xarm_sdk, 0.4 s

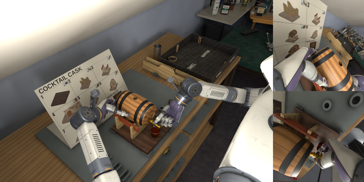R 442 -85 921, 21 96 -19, 7 -21 -97, 2, tips 14 34 123, 16 58 125, 7 45 63, -10 43 56, -22 42 51. L 592 -35 958, -53 -73 -42, -85 46 26, 96, tips 15 12 123, 21 -106 123, 4 -107 125, -13 -107 122, -28 -104 102. Camera 118 442 1653, 48 -58 -66, -77 -63 0
right.set_servo_cartesian([441.6, -84.6, 921.2, -101.2, -6.4, -11.0])
right.set_gripper_position(20)
right.move_thumb(13.7, 34.3, 123.4)
right.move_index(15.8, 58.1, 125.3)
right.move_middle(6.5, 44.9, 62.8)
right.move_ring(-9.8, 42.6, 55.6)
right.move_little(-21.9, 41.7, 50.9)
left.set_servo_cartesian([591.6, -34.7, 957.6, 147.8, -60.4, -90.1])
left.set_gripper_position(850)
left.move_thumb(15.0, 12.0, 122.9)
left.move_index(21.2, -106.4, 123.4)
left.move_middle(4.0, -107.4, 125.0)
left.move_ring(-12.8, -106.9, 121.5)
left.move_little(-28.1, -104.5, 102.1)

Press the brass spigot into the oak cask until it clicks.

right.set_servo_cartesian([440.9, -84.6, 923.1, -101.1, -6.6, -11.2])
right.set_gripper_position(0)
right.move_thumb(21.5, 64.1, 109.5)
right.move_index(21.8, 29.4, 110.2)
right.move_middle(6.5, 45.0, 62.8)
right.move_ring(-10.7, 42.5, 55.7)
right.move_little(-21.5, 41.7, 50.9)
left.set_servo_cartesian([590.1, -35.1, 957.5, 147.4, -60.4, -90.0])
left.set_gripper_position(767)
left.move_thumb(15.1, 11.6, 123.0)
left.move_index(20.4, -93.8, 126.8)
left.move_middle(4.0, -102.7, 125.3)
left.move_ring(-12.7, -106.4, 121.4)
left.move_little(-28.0, -104.3, 102.8)
